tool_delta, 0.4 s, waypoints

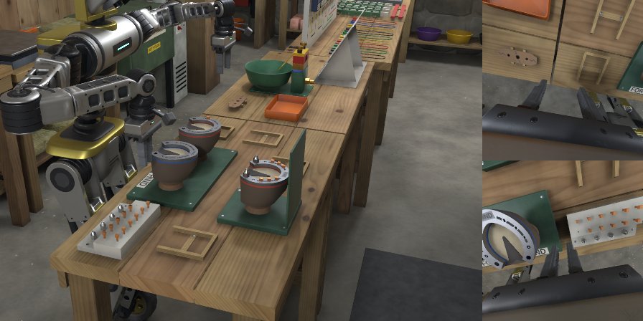R -234 646 1298, 0 100 1, -31 1 -95, 17. L -49 590 1930, 0 100 0, -34 0 -94, 60. Base. Camera 1653, 1 44 90, 100 -2 0

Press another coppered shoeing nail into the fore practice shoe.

R493574561499500500500 L500500500500500500500 B500500500
